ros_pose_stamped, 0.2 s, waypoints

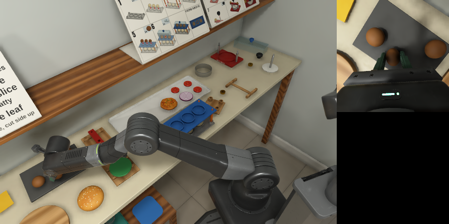R 403 738 31, 21 36 -91, 87 -50 0, 40. Base. Camera -302 415 935, 69 -19 -70, -32 -95 -5
pose: {position: {x: 0.4029, y: 0.7383, z: 0.0310}, orientation: {x: -0.846, y: -0.488, z: -0.188, w: 0.106}}
gripper: {position: 0.0399}
base: {forward: 0.0000, left: 0.0000, turn_left: 0.000}

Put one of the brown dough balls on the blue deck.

pose: {position: {x: 0.4029, y: 0.7375, z: 0.0368}, orientation: {x: -0.846, y: -0.487, z: -0.189, w: 0.104}}
gripper: {position: 0.0375}
base: {forward: 0.0003, left: -0.0002, turn_left: 0.000}
